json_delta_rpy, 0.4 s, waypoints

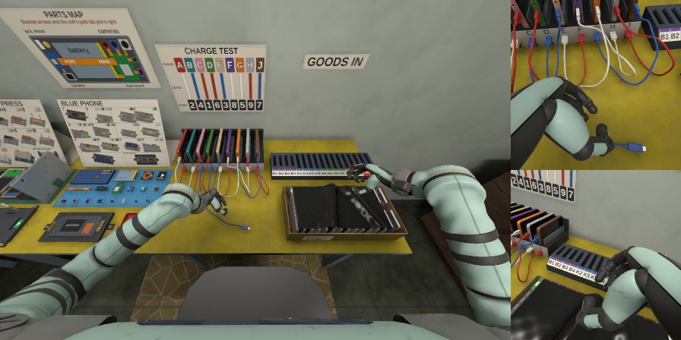R 380 -282 1015, 2 57 -82, 100 -4 0, 14, tips 14 21 90, 14 58 92, 5 37 63. L 359 98 891, -18 -64 -75, -87 -25 42, 10, tips 14 -23 90, 14 -55 92, 5 -37 62. Base. Head 0 49. Camera 98 -1 1442, 62 0 -79, 0 -100 0

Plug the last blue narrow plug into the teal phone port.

{"right": {"position": {"x": -0.1, "y": -0.1, "z": 0.0}, "grip": 0.18, "thumb": {"thumb_x": 0.0, "thumb_y": -0.1, "thumb_z": 0.0}, "index": {"index_x": -0.8, "index_y": 0.3, "index_z": -0.8}, "middle": {"middle_x": 0.0, "middle_y": 0.0, "middle_z": 0.5}}, "left": {"position": {"x": -20.0, "y": -7.8, "z": -36.5}, "rotation": {"roll": 3.9, "pitch": -16.2, "yaw": -20.5}, "grip": 0.12, "thumb": {"thumb_x": 0.0, "thumb_y": 0.1, "thumb_z": 0.0}, "index": {"index_x": 0.0, "index_y": -0.1, "index_z": 0.1}, "middle": {"middle_x": 0.0, "middle_y": 0.0, "middle_z": -0.2}}}
